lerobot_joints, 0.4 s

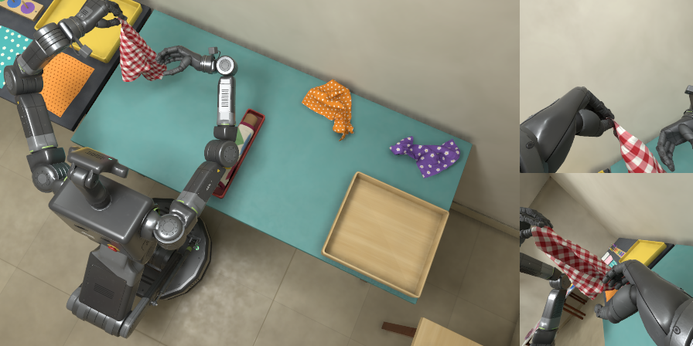R joints 89 6 -39 45 127 -84 22, 557 58 320, -79 61 -7, 61 79 0, 45, tips 15 17 124, 21 77 125, 4 77 125, -13 78 122, -28 80 109. L joints 126 38 -56 89 68 -80 43, 559 156 522, 55 -26 -80, -80 11 -59, 0, tips 15 -41 125, 22 -51 126, 4 -47 125, -12 -47 121, -28 -49 109. Torso joints 185. Base. Camera -3 -558 1626, 26 11 -96, 42 -91 1
{"right_j1.pos": 88.7, "right_j2.pos": 6.0, "right_j3.pos": -39.0, "right_j4.pos": 44.7, "right_j5.pos": 127.3, "right_j6.pos": -83.8, "right_j7.pos": 21.8, "right_grip.pos": 47, "right_thumb_x.pos": 15.2, "right_thumb_y.pos": 16.9, "right_thumb_z.pos": 124.1, "right_index_x.pos": 21.4, "right_index_y.pos": 76.6, "right_index_z.pos": 125.4, "right_middle_x.pos": 3.6, "right_middle_y.pos": 76.9, "right_middle_z.pos": 125.4, "right_ring_x.pos": -12.8, "right_ring_y.pos": 77.7, "right_ring_z.pos": 122.0, "right_little_x.pos": -27.9, "right_little_y.pos": 79.7, "right_little_z.pos": 108.7, "left_j1.pos": 125.8, "left_j2.pos": 38.5, "left_j3.pos": -56.1, "left_j4.pos": 89.4, "left_j5.pos": 67.8, "left_j6.pos": -80.1, "left_j7.pos": 42.8, "left_grip.pos": 0, "left_thumb_x.pos": 15.2, "left_thumb_y.pos": -40.9, "left_thumb_z.pos": 124.9, "left_index_x.pos": 22.0, "left_index_y.pos": -51.3, "left_index_z.pos": 126.0, "left_middle_x.pos": 4.5, "left_middle_y.pos": -47.0, "left_middle_z.pos": 125.2, "left_ring_x.pos": -12.4, "left_ring_y.pos": -46.7, "left_ring_z.pos": 121.4, "left_little_x.pos": -27.9, "left_little_y.pos": -48.8, "left_little_z.pos": 109.5, "t1.pos": 185.3, "forward.pos": 0.0, "left.pos": 0.0, "turn_left.pos": 0.0}

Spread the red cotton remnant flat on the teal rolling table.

{"right_j1.pos": 90.2, "right_j2.pos": 1.8, "right_j3.pos": -39.1, "right_j4.pos": 40.1, "right_j5.pos": 126.9, "right_j6.pos": -84.8, "right_j7.pos": 19.8, "right_grip.pos": 46, "right_thumb_x.pos": 15.3, "right_thumb_y.pos": 16.3, "right_thumb_z.pos": 124.1, "right_index_x.pos": 21.4, "right_index_y.pos": 76.5, "right_index_z.pos": 125.5, "right_middle_x.pos": 3.6, "right_middle_y.pos": 76.8, "right_middle_z.pos": 125.5, "right_ring_x.pos": -12.8, "right_ring_y.pos": 76.6, "right_ring_z.pos": 122.0, "right_little_x.pos": -27.9, "right_little_y.pos": 78.6, "right_little_z.pos": 108.7, "left_j1.pos": 125.8, "left_j2.pos": 38.5, "left_j3.pos": -56.1, "left_j4.pos": 89.4, "left_j5.pos": 67.8, "left_j6.pos": -80.1, "left_j7.pos": 42.8, "left_grip.pos": 0, "left_thumb_x.pos": 16.1, "left_thumb_y.pos": -53.4, "left_thumb_z.pos": 120.5, "left_index_x.pos": 20.7, "left_index_y.pos": -43.4, "left_index_z.pos": 123.0, "left_middle_x.pos": 4.7, "left_middle_y.pos": -43.6, "left_middle_z.pos": 123.6, "left_ring_x.pos": -12.3, "left_ring_y.pos": -46.5, "left_ring_z.pos": 121.1, "left_little_x.pos": -27.7, "left_little_y.pos": -49.0, "left_little_z.pos": 109.4, "t1.pos": 185.3, "forward.pos": 0.0, "left.pos": 0.0, "turn_left.pos": 0.0}
